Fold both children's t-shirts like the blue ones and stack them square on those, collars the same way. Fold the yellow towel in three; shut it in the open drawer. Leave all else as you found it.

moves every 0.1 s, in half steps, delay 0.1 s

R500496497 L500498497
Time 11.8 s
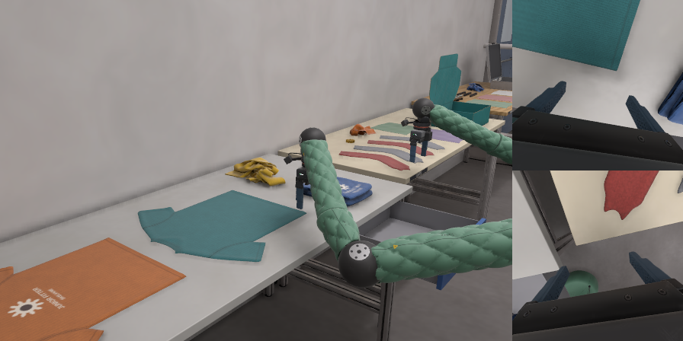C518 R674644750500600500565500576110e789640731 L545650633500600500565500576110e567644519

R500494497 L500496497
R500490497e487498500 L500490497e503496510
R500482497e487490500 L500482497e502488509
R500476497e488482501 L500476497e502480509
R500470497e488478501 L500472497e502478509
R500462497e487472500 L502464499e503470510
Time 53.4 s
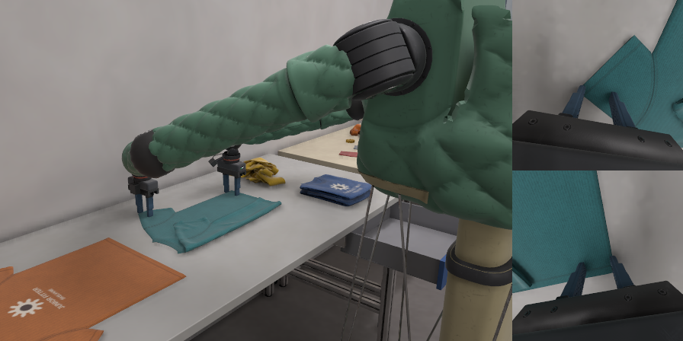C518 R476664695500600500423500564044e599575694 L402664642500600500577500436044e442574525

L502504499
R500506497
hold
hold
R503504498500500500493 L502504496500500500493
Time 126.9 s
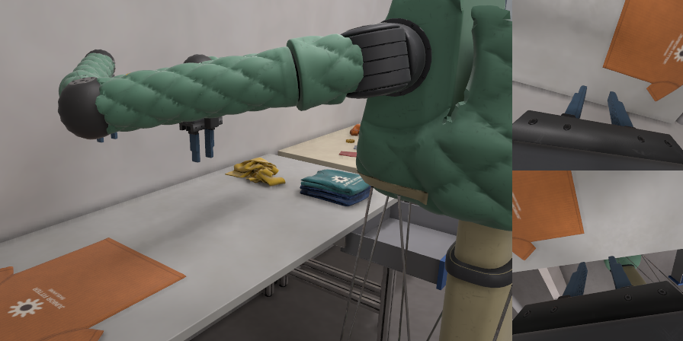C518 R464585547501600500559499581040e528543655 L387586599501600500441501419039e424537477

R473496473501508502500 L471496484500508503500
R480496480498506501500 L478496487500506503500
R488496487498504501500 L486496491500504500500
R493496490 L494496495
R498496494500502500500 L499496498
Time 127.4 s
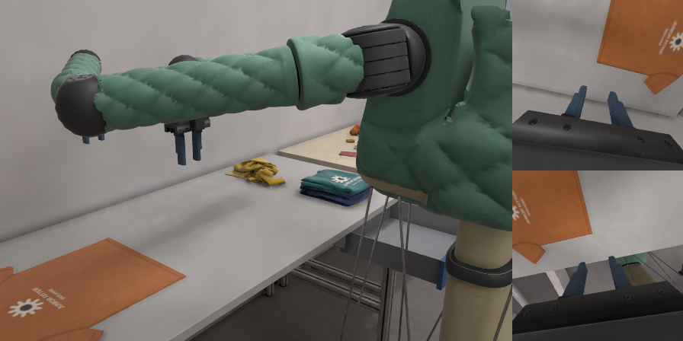C518 R457585540501600500564500577040e523543648 L380586595501600500436501423039e424535475

R502498499
hold
hold
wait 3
R506496501 L507496502
R507496502 L510496503
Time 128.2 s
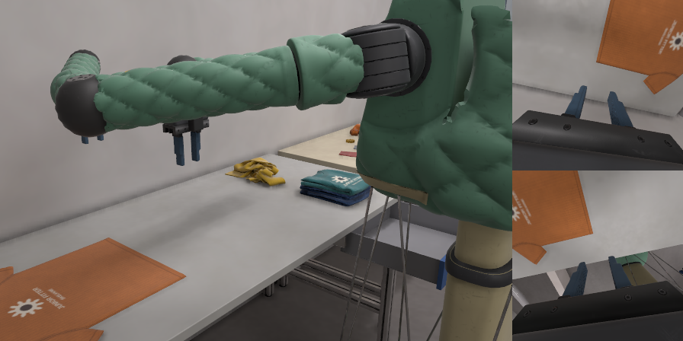C518 R457585540501600500565500576040e522543647 L380586595501600500436501423039e424535475

hold
hold
R504496499
hold
R502500499 L503498500
R500508497 L504506499
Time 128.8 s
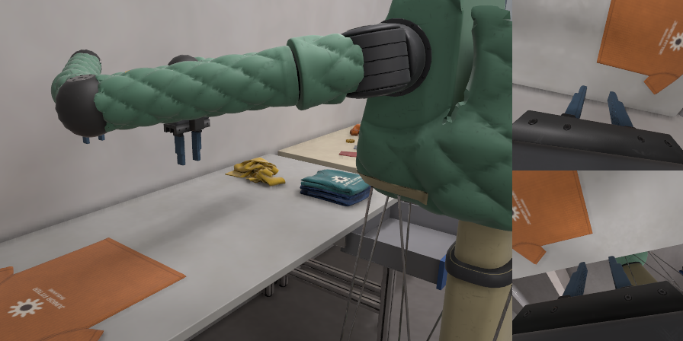C518 R457585540501600500565500576040e523543647 L380586595501600500436501423039e424536475

R498520497 L506520498
R494540495500500503500e498518491 L505540496498502501500
R490560493 L504558495
R484574492 L505572494
R484580492498500501500 L507580492500500503500e506534511
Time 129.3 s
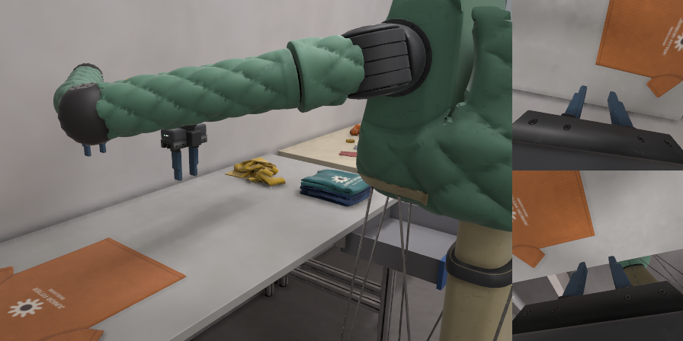C518 R454596539500600500565500576040e522546645 L381597594501600499436500424039e424539475

R486584491 L507582492e505532514
R488584491 L505582494
R488582491500500503500 L505580494500500503500
R490586493498500504500e503544478 L507584492
R491582494 L502582493
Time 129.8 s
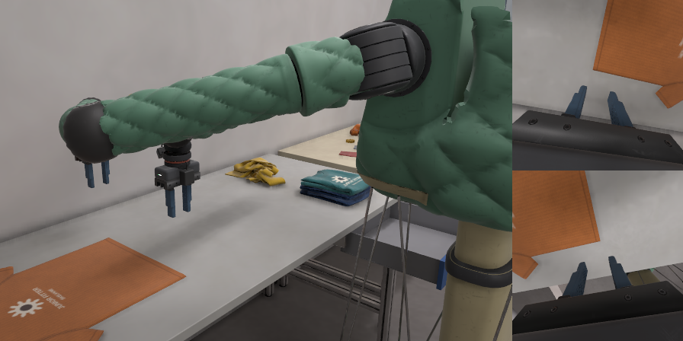C518 R450621536499600499564501576040e523559640 L381621592499600498436498424039e426548474

R490584497 L502584493498500501500
R492584496 L504584495
R495584496500498503500e505544474 L502580493500500503500e510536527
R495584496e507542472 L504582495
R496580498498500501500e506542471 L502576496
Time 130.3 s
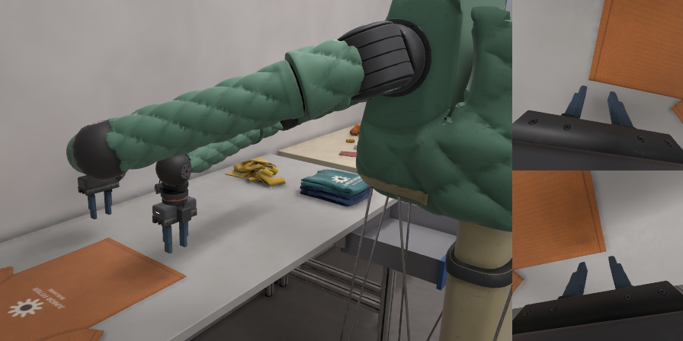C518 R447645535498600498564503577040e525570635 L381645590498600498435497424039e428558476

R498572497e507538472 L504572495
R499560498e505532474 L502558496
R500540500 L503538498
R501522502 L504520499
R504506499 L502504499
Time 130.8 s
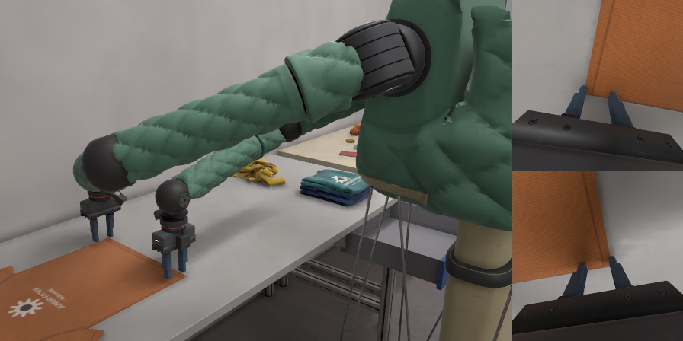C518 R445662535498600498564503577040e527579630 L381662589498600498435497424039e431565480

hold
R503496500
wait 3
R503498500 L503498500
R503500500 L503500500
R503502500 L503502500
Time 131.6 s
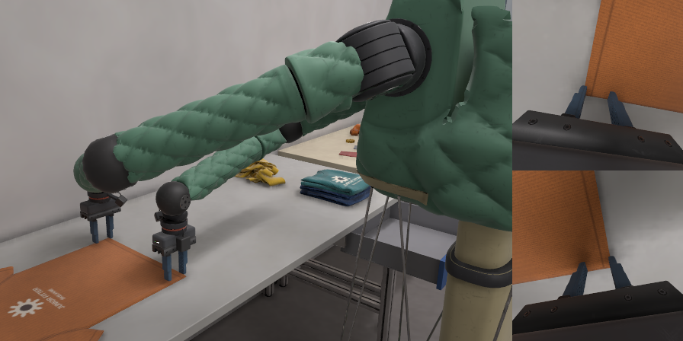C518 R446663535498600497564503577040e528579630 L381663589498600498435497424039e431566480

R502502499 L504502499
R502502499 L504502499
R503502500 L502502499
R503502500 L502504499
hold
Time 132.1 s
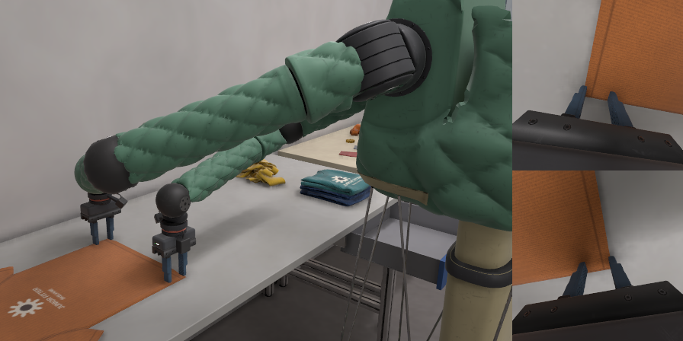C518 R446664535498600498564503577040e528580629 L381664589498600498435497424039e431566480

hold
hold
R503502500
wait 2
R502502499498500501493 L502502499498500501493
R500502497 L499502496
R499502496 L498502494
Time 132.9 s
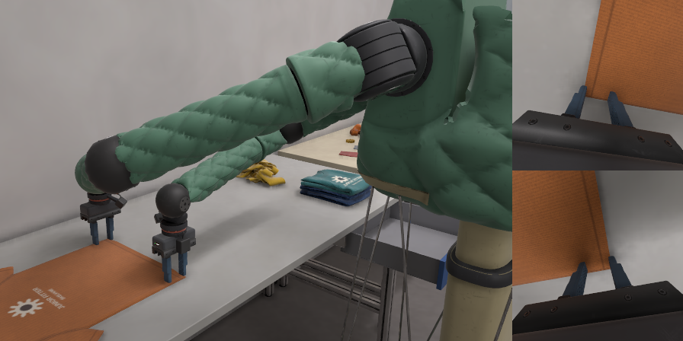C518 R445664535498600498564503577040e528580629 L381664589498600498435497424039e431566481

R497502492500500500493 L498502491498500501493
R497500492 L497502490
R498500491500500503493 L496502491498500501493
R498502494 L497502492
R498500494498500501493 L498502491498500501493
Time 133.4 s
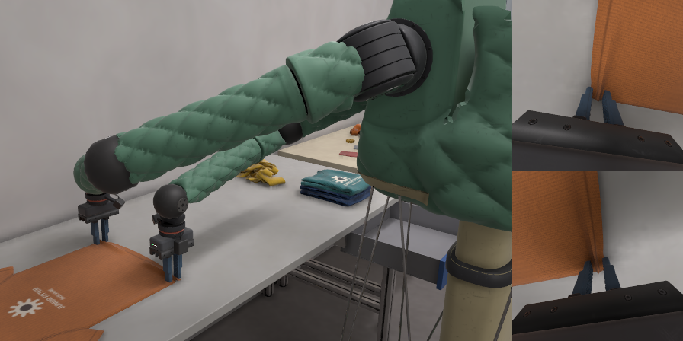C518 R444664533497600498564503577019e527580627 L380664588498600498435497424019e431566480

R499502496 L498500491
R500502497500500500495 L499502496500500500496
hold
R503502500500500500497 L503502498500500500497
hold
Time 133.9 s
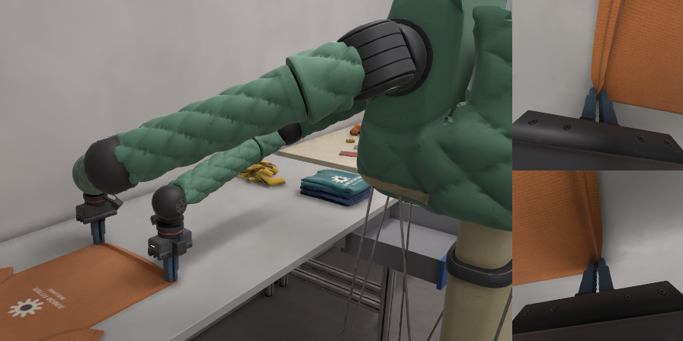C518 R443664532497600498564503577006e526580626 L379664587498600498435497424007e431566479

hold
hold
R503500500 L503500498500500503497
R503498500497500500504 L502496499
R503494500 L503492500498500501500
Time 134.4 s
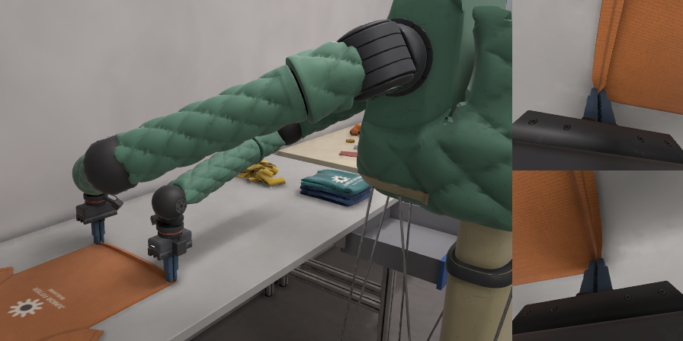C518 R443664532497600498564504577004e526580626 L379664586497600498436497424003e431566479

R503488500500500500500 L504486502498500501504
R504482502 L506480501
R506476501 L504474499
R504472499 L503472500
R503468500 L503468500
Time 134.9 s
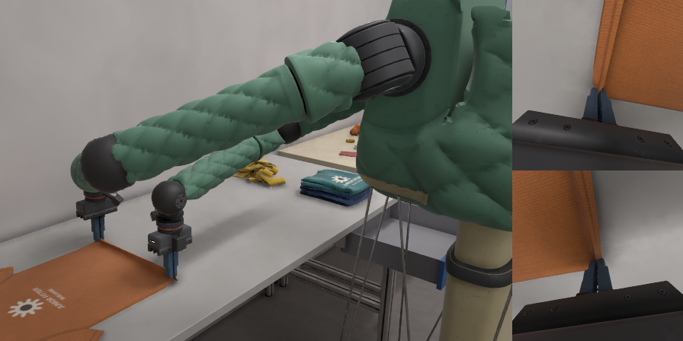C518 R443660532497600497564504577004e526579627 L379660586497600497436496424003e431565478

R503466500 L503464500
R503462500 L501460502
R503458500e490482500 L503456500
R504452502e490478503 L504452502
R506450501e491480502 L504450502
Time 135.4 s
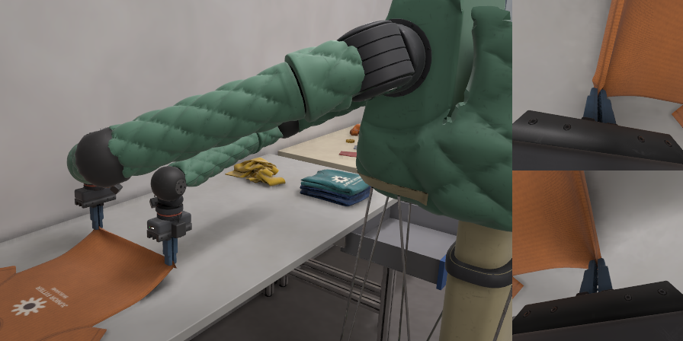C518 R443650533497600497564504577004e525575630 L379650587497600497436496424003e430561475

R506448501e491480502 L504446502
R504442502 L507442502
R505438504 L507438502
R507436502 L505434504
R507434502 L505434504
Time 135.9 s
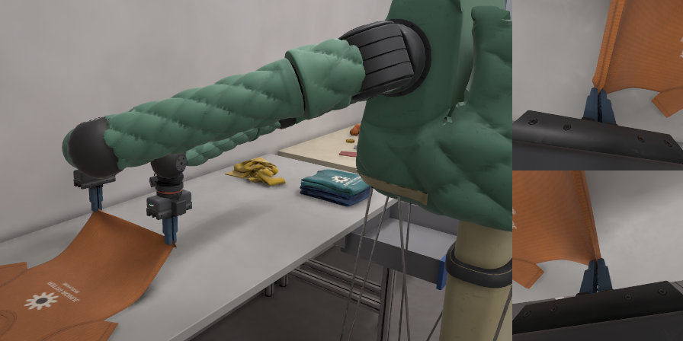C518 R444637533497600497564504577004e524568633 L380637587497600497436496424003e428555473

R506432505e489468506 L506432505e492476513
R508428507 L509426508
R511424512 L513422510
R515426514500500497500 L517426513
R517424517 L517426517502500499500
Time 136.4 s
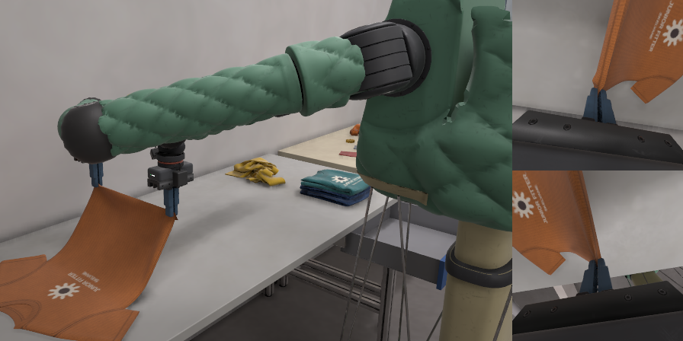C518 R446616535498600497564504577004e522560638 L382616589497600497436496424003e426547472

R520424517502500499500e497464517 L520422520
R521426522e499464518 L522422523
R523426525502500499500e503464525 L523424525500500497500
R527428527 L527428527
R527428530502500499500 L530428530
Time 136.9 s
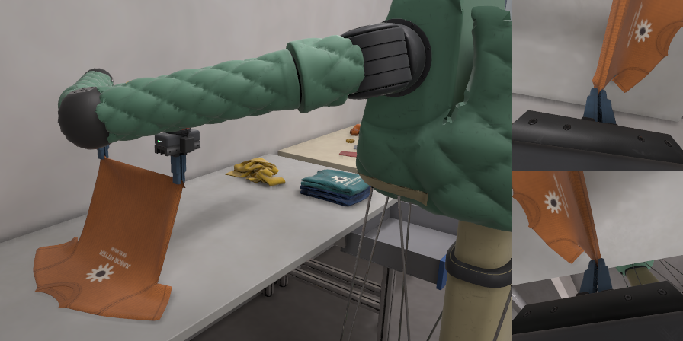C518 R451596541498600498564503577004e523550645 L387597595498600498436498423003e425541474

R528432531503500498500 L529430533e496480535
R531432532 L531432532502500499500e496480538
R531436532 L531436532e497484540
R532440533 L532440533e496482542
R532444533 L533444535e498486544
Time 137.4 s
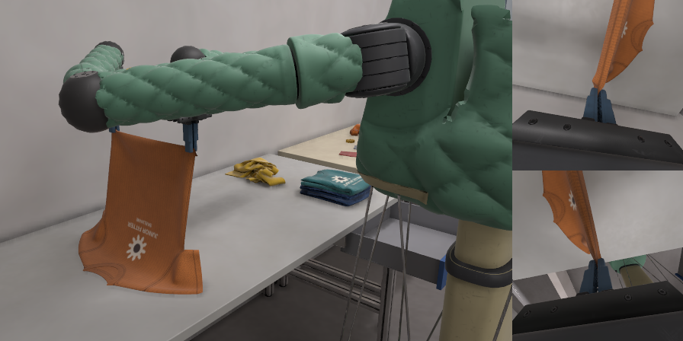C518 R458579550499600499564501577004e527540654 L394579604499600499436499423003e423535480

R531446535500500497500e517474530 L533446535e499490546
R531450535e518442534 L532450533e500490544
R532456533e522436536 L532454533e500490544
R523470521 L521470522
hold
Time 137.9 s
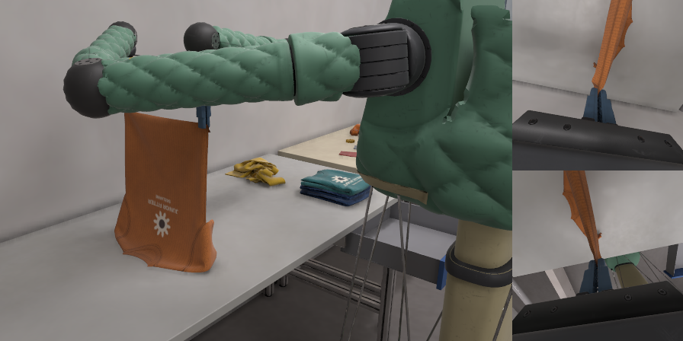C518 R466566559500600500564500577004e532527664 L402566613499600499436499423003e423529489

L502496499502500499500
hold
hold
hold
R507496502 L508494504
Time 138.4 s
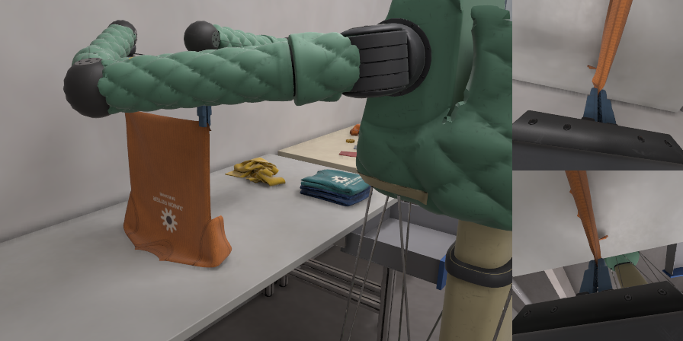C518 R466566559501600500564500577004e533527664 L402566613500600500436500423003e423529490

hold
L506496501
hold
hold
hold
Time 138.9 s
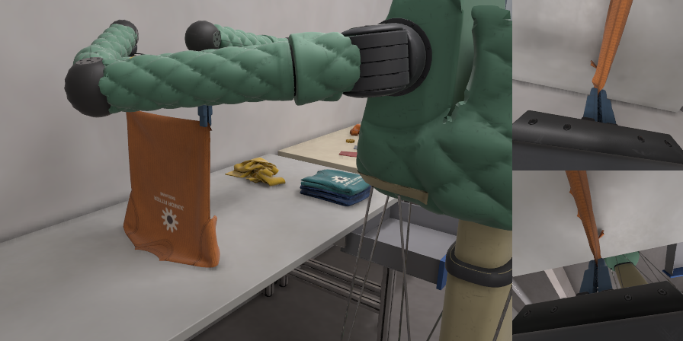C518 R466566560500600500564500577004e533527665 L402566614499600500436499423003e423529490

hold
R508492504 L505492504
R520474517501500502500 L516472518
R534456532 L527452533500502500500
R542450544 L538448544
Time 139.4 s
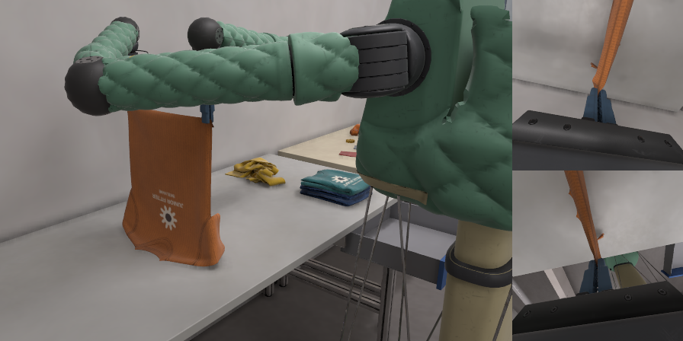C518 R468563562500600500564500577004e534525666 L404563616500600500436500424003e423528492

R544452547e538456541 L546452548500500500500
R546454548 L547454550
R546456548e549452546 L545456551e508482561
R548460552 L547462550
R548462554 L548462552
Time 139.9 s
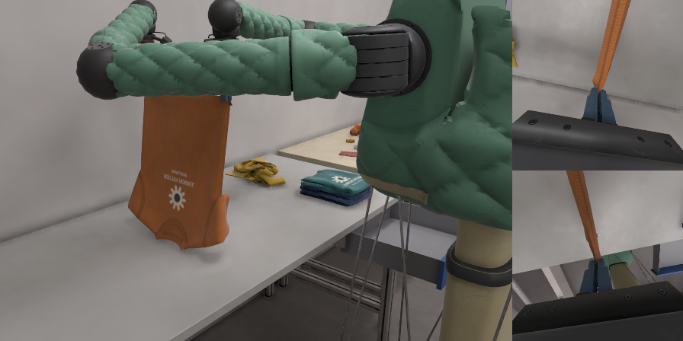C518 R480551576499600500564500577004e546513679 L415551630500600500435500424003e424523505

R549468556 L552466556e513466568
R552470556 L552470556
R550476555 L550472555
R550480555 L552480556
R549486553 L550484555e521482569
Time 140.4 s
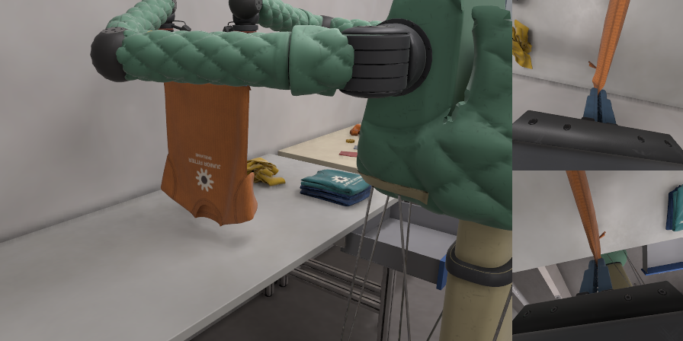C518 R493543591499600500564500577004e562510691 L428543645500600500436500424003e427516520

R548492552 L548490552e522486563
R547494550e568510534 L547492550e522500566
R548496552 L549498553e527506570
R546494553 L546494553e528498564
R548498552 L548498552e530504567
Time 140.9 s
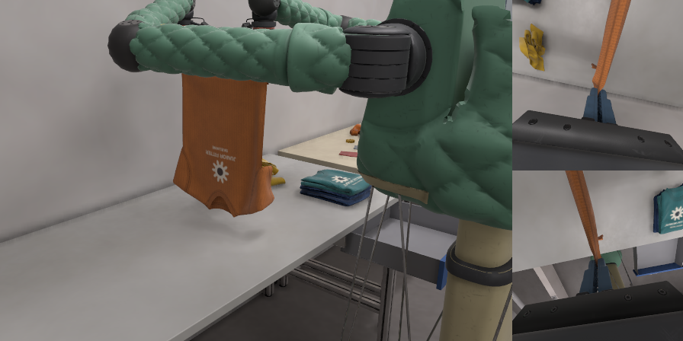C518 R506542606499600500564500577004e581510701 L441542660500600500436500424003e432512535

R546496553 L549494553e533504572
R548496552 L549496553e535502571
R546498548 L546498548e534502562
R543494548 L544494547e535500561
R540496545 L542496544e537502560
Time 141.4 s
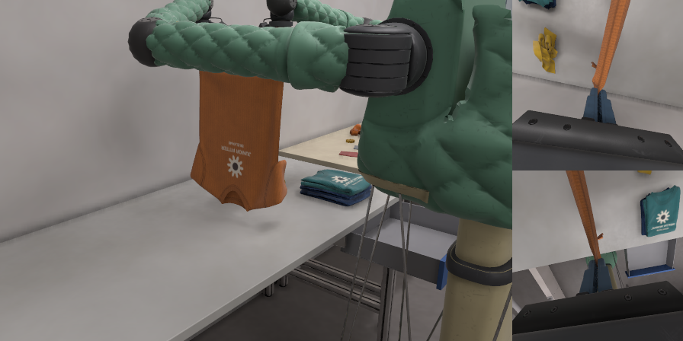C518 R518542621499600500564500577004e602511708 L454542675500600500435499424003e439511550

R538496541 L538498541e537504557
R536496538 L537496540
R535496537 L535496537
R531498532 L531498532
R529496529 L530496530
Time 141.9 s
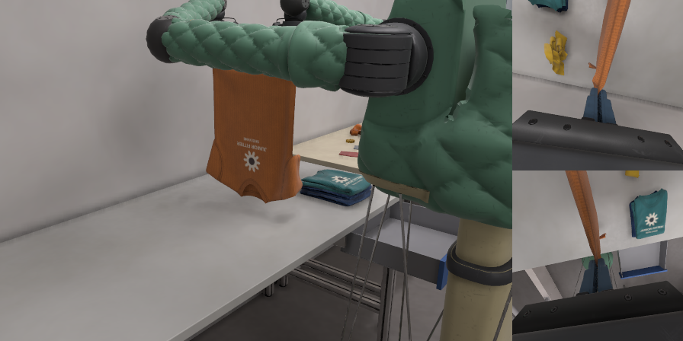C518 R529542634500600500564500577004e621513712 L464542688500600500435499424003e447510562

R526496528 L526496525
R523496525 L525496524
R521498519 L521496522
R519498519 L521496519
R516496515 L515496514e528500531
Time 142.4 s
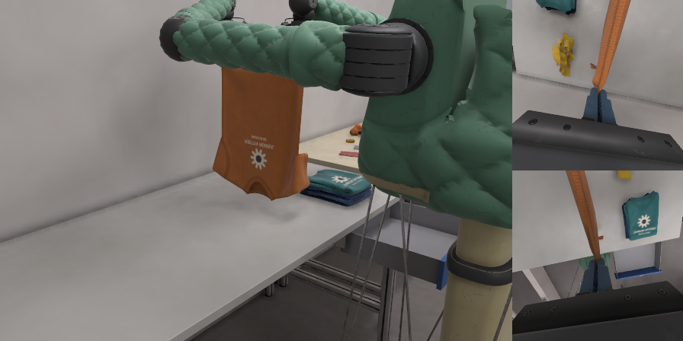C518 R535542642500600500564500577004e633514712 L471542696500600500435499424003e453510571

R514496512 L514496512e527496530
R510496507 L512496509
R508496504 L509496506
R507498502 L507498502
R503496500 L503496500
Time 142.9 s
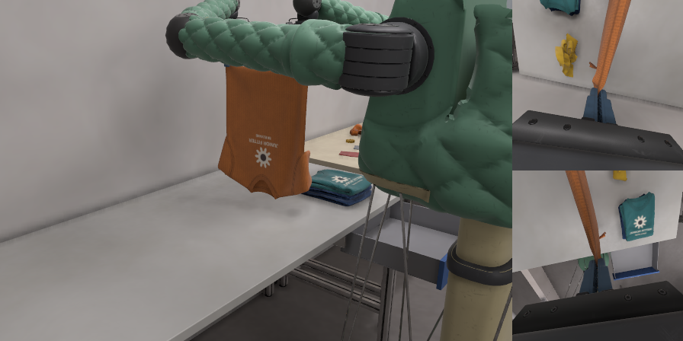C518 R539542645500600500564500577004e639514712 L474542699500600500436499424003e457508574

hold
hold
L502496496
hold
hold
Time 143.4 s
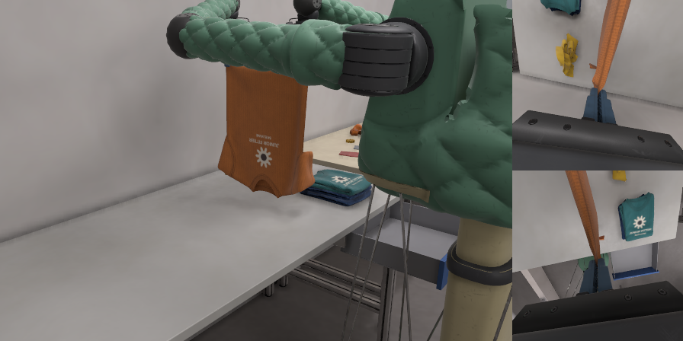C518 R539542646500600500564500577004e640514712 L474542700500600500435500424003e457508575

hold
L501496494
R497498492 L497496492
R496498491 L496496491
R497496492
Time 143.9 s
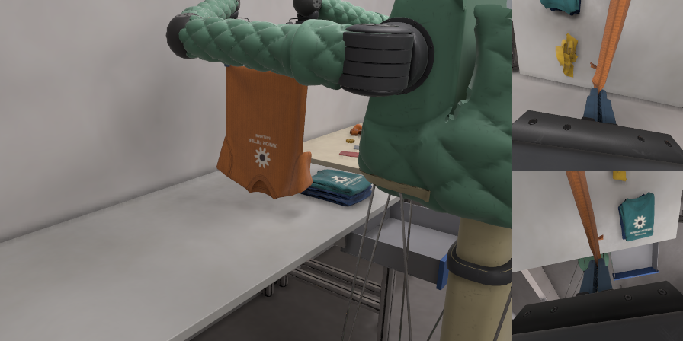C518 R538542645500600500564500577004e640514712 L474542699499600500435499424003e457508575

hold
hold
hold
hold
hold
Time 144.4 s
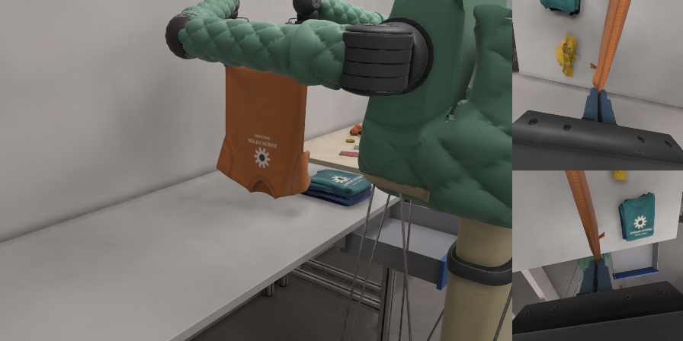C518 R538542645500600500564500577004e639514712 L474542699499600500435500424003e457508574

hold
hold
hold
hold
hold
hold
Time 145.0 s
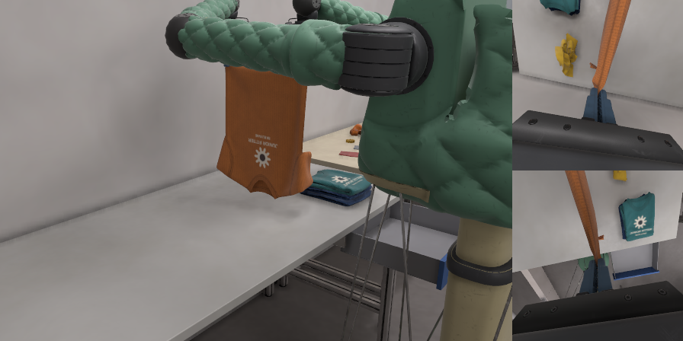C518 R538542645500600500564500577004e639514712 L474542699500600500435500424003e457508574

hold
hold
hold
hold
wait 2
R501500494 L501500494502500499500
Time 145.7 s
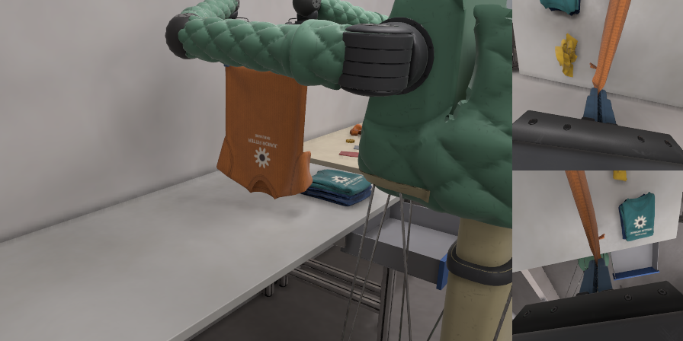C518 R538542645500600500564500577004e639514712 L474542699500600500435500424003e457508574

R501504494502500499500 L499504496
R498510494503500498500 L496512495502500496500
R497516492505500496500 L497518492504500495500
R494522489505500496500 L494522489505500496500
R491522484505500496500 L490522487506500495500
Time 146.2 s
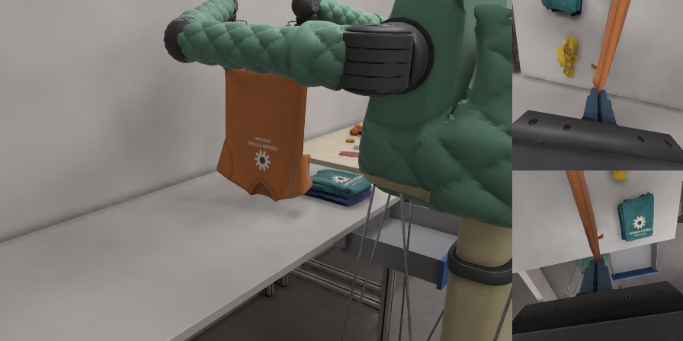C518 R538545645501600502564498577004e637515713 L473545699502600502436502424003e455511573

R486522478506500495500e462508499 L487520480508500494500
R480520470508500494500 L480520470508500494500
R469516458508500494500e434470494 L470516460508500494500
R462516451508500494500e427446492 L462516451507500492500e471526461
R462518451508500494500e424454489 L460520450507500492500
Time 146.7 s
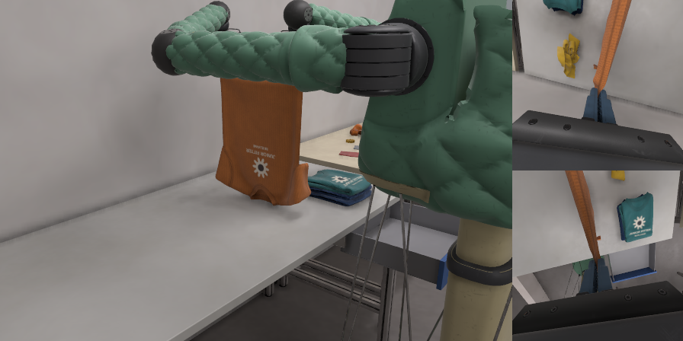C518 R533552639506599508564490576004e625513712 L468551693506599508436510424003e448519563

R464522452506500495500e427482489 L464522452506500495500
R468526457505500496500e432506488 L471526457506500495500
R470530460505500496500 L470530460506500495500
R470532460506500495500e428504483 L469532461504500495500
R469534458506500495500e426480477 L470532460504500495500
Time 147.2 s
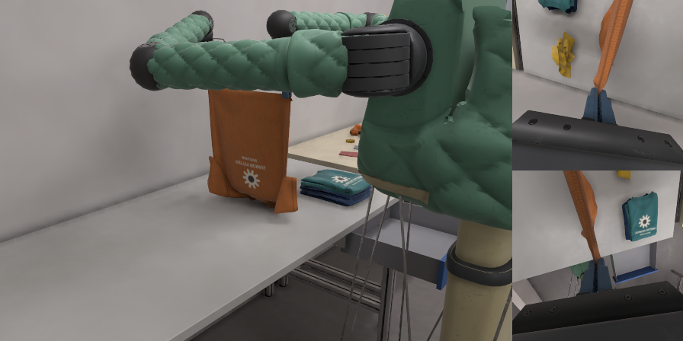C518 R523559627511598514563482575004e604507708 L458559681512598514437519425003e438526548

R468534457505500496500e432484478 L469536458505500496500
R469534458503500498500e436506478 L468534457506500495500
R472536459503500498500 L470536460505500496500
R471536461505500496500 L473534463505500496500
R471536464505500496500 L474538465505500496500
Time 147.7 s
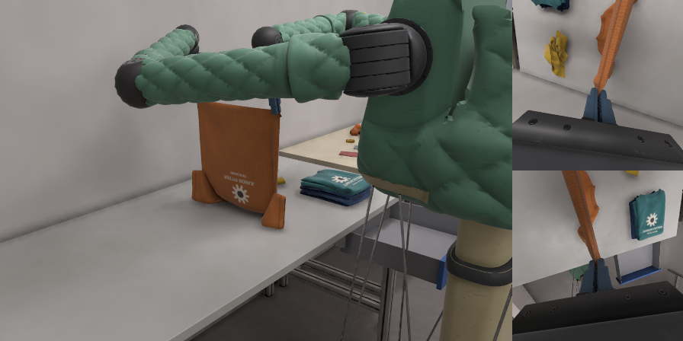C518 R514570616515597518562476574004e585505702 L449570670516597518438524426003e433534534

R473538463503500498500 L473538463505500496500
R474538465503500498500 L474538465
R474538465503500498500 L474538465503500498500
R474542465503500498500 L477540465505500496500
R475542463503500498500 L475542466
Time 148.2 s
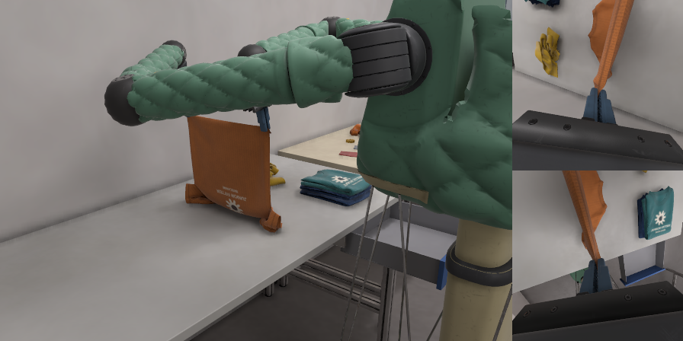C518 R506581607518596522562471573004e569511695 L441581661519596522439529426003e430542522

R475540466503500498500 L475542466503500498500e499526478
R476542468503500498500e453526470 L475542466503500498500e499524476
R476542468503500498500 L475542466503500498500e501526477
R476540468 L477540469503500498500
R476542468503500500500 L477540469503500498500
